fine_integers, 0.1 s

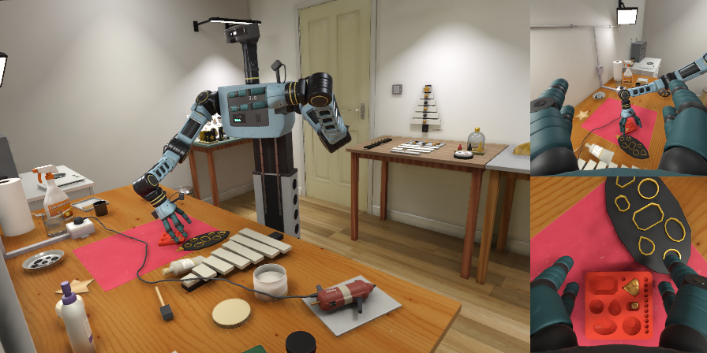R 500 -110 37, -25 40 -88, 85 53 0, 104, tips 19 -60 131, 19 60 132, -19 60 131, -19 -60 131. L 529 228 512, 13 -99 -7, -99 -12 -3, 112, tips 19 66 131, 19 -66 131, -19 -66 131, -19 66 131. Base. Camera 1343 714 568, -84 -45 -29, -45 89 -7
49969,-10985,3671,-13013,-23573,-3254,10426,1869,-6000,13116,1857,6047,13150,-1857,6007,13141,-1857,-6013,13126,52895,22815,51177,13447,-12153,12829,11170,1857,6612,13103,1857,-6615,13100,-1857,-6615,13100,-1857,6616,13100,0,0,0

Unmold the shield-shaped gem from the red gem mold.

50032,-10986,2192,-13064,-23640,-3230,10413,1867,-6012,13174,1857,6038,13158,-1857,6040,13132,-1857,-6102,13111,52892,22808,51173,13445,-12158,12832,11170,1857,6612,13103,1857,-6616,13100,-1857,-6616,13100,-1857,6616,13100,12,13,0
